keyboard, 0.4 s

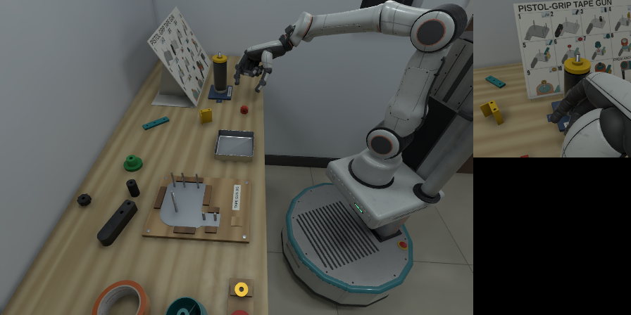R 54 529 955, -33 80 -50, -84 -1 54, 47, tips 21 19 176, 21 114 178, 9 62 105, -14 57 94, -30 55 84. Base. Camera 1481, 1 70 71, 100 -2 0

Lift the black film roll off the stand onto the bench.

> a4 r17 w25 i1 e16 l1
